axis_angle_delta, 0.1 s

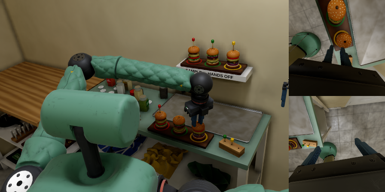R 547 -596 237, 0 0 -100, -26 -97 0, 110. L 584 -218 123, 14 10 -98, 60 -80 0, 23. Camera -365 -278 817, 83 24 -49, 21 -97 -12

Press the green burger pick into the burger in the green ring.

right position: 0.0 0.0 0.0
left position: -0.8 -5.1 -1.5; rotation: -0.93 -0.17 -0.32 0.3
